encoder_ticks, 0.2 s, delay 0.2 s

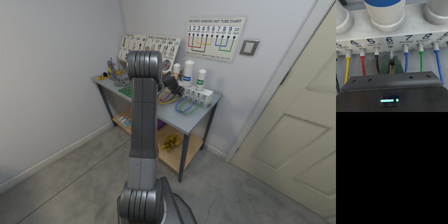R joints 27 41 74 -38 37 60, 608 -430 54, 29 -56 -78, -88 -47 1, 12. Torso joints 279. Camera -89 -34 512, 72 -30 -62, -38 -92 0
2356,2520,2894,1618,2466,2733,12,279

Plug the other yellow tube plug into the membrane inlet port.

2364,2539,2859,1636,2475,2708,0,279
